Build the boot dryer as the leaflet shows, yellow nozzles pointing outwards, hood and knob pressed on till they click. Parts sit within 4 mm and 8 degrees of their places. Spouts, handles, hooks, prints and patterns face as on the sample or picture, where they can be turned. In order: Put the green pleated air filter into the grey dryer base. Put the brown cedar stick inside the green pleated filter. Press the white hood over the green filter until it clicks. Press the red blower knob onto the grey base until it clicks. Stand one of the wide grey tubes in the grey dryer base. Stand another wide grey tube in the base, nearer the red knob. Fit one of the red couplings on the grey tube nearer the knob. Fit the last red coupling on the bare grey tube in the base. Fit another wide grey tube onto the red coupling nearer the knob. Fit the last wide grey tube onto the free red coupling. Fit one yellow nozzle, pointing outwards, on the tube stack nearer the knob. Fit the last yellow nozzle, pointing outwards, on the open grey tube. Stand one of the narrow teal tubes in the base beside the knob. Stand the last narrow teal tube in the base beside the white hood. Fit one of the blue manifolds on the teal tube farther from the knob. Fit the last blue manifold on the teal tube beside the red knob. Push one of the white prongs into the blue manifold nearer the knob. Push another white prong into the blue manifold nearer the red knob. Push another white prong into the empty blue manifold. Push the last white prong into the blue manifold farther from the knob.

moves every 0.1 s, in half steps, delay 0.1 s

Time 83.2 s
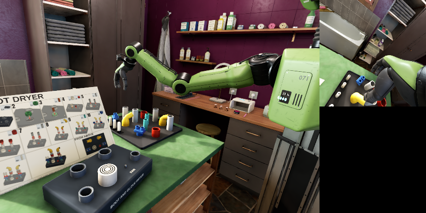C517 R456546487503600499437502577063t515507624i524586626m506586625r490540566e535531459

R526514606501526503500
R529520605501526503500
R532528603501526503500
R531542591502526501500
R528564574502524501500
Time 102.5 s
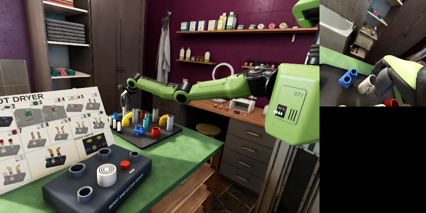C517 R456585510500600500451500587031t515523624i524568626m507569625r490540566e539544465

Ri498489497
R500496500t502524493i498488497m500487496r500500497
R500476500t503524492m500487495r500500497
R500452500500498500500t503525492
R500430500500496500500i498488496r500500497
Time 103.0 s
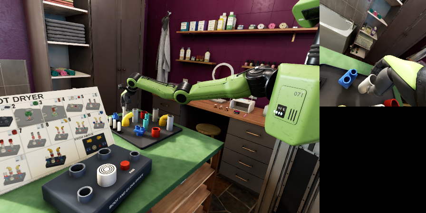C517 R456583510500600500451500587027t515526624i524568625m506568625r490540562e539544465

R501416498500492500500t503526491i498487496m500486495r500501497
R500404500500488500500
R498396499500482500500t503527491r500501498
R499392497500478500500t503528490i498487496r500501498
R501392498500474500500i498486496m499485494
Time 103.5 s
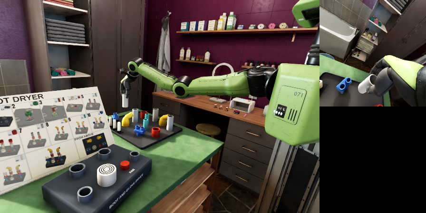C517 R456561510500600500443500582027t515526624i524568625m507568625r490541558e537535467

R502396501500470500500t503529490r500501499
R502402501500466500500
R500414500500466500500t504530489r500501499
R500426496500464500500i497485495m500484494
R495436482500464500500t504531488
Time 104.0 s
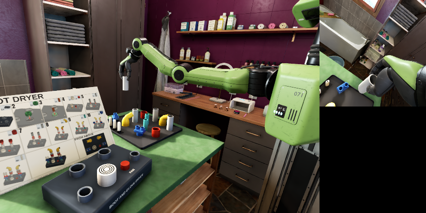C517 R456535510500600500423501564026t515526624i524568625m506568625r490542556e535518467

R490442466500466500500
R483448440502470501500
R476454417502474501500
R471464401500480500500
R472474397498484499500
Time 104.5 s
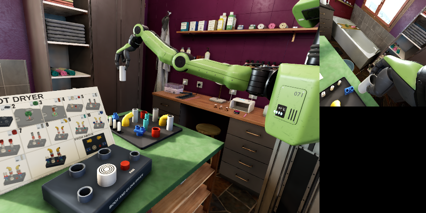C517 R453520499500600500408500538026t515527624i523568625m506568625r490543556e533505462

R472482397500486500500
R475488396500486500500
R476494395500488500500
R479498394500488500500
R481504393501486498500
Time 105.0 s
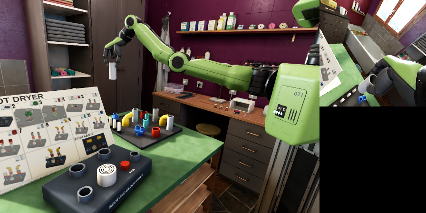C517 R445515472500600500403500526026t516527624i523568625m506568625r490543556e527506449

R483506394500486500500
R485510395500488500500
R487514395498488499500
R489518395498486499500
R492520394500486500500
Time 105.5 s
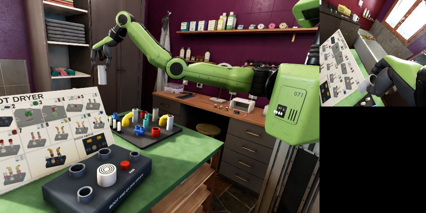C517 R441518444501600501401501514026t516527624i523568625m506568625r490543556e524511435

R494524394500486500500
R496526395500484500500
R499530397500484500500
R502534396500484500500
R504538397500484500500t502531488i498484495
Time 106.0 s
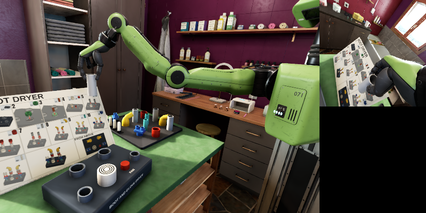C517 R440525416501600502400501501026t516527624i523568625m506568625r490543556e522518421

R506540398499484502500
R508542402499484502500
R512546403500482500500
R513550406500482500500
R515554407498482499500
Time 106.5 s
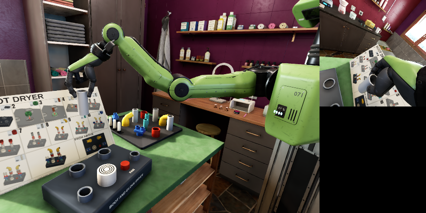C517 R441536390500600501401500485026t514527624i524568625m506568625r490543556e524527409

R517560410498484499500
R519562416497484501500
R518560427497484501500
R517558439498486499500
R511554459498490499500
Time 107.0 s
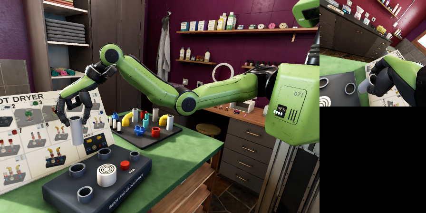C517 R445552368500600500404500470026t514527624i524568625m506568625r490543556e529538398

R508550475
R503538488
R502528496
R500514500
hold
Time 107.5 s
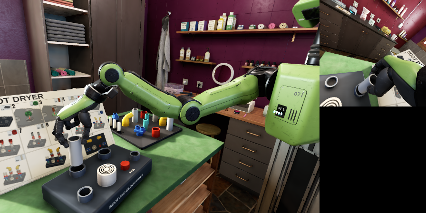C517 R447563362500600500406500466026t514527624i524568625m506568625r490543556e531544396

hold
hold
R502500501501498503500
Rt504531489m499483493
R503504499501498503500
R503506499
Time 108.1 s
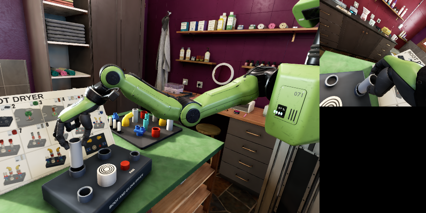C517 R447564362499600500406499465026t515527624i524568625m506568625r490543556e532546396

R502512501
R500512500
R500512500
R500510500
R500510500
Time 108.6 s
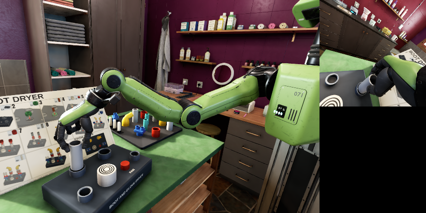C517 R447567362499600500406499465026t515527624i523568625m505568625r490543556e533548396

R500510500
R500514500
R500516500
R500520500
R500522500
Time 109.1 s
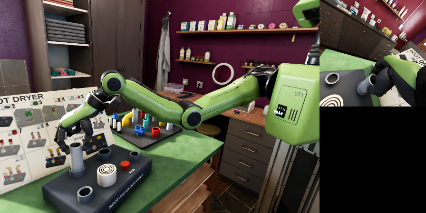C517 R447568362498600500406498465026t515527624i523568625m505568625r490543556e533549396

R500524500
R500526500
R500526500
R500526500
R500526500
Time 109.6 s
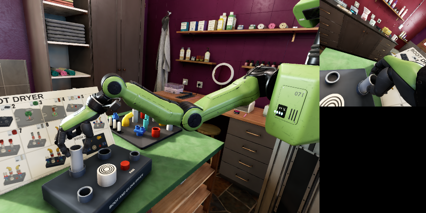C517 R447571362498600500406498465026t515527624i523568625m505568625r490543556e534550396

R500526500
hold
R500516500
R500512500
R500508500
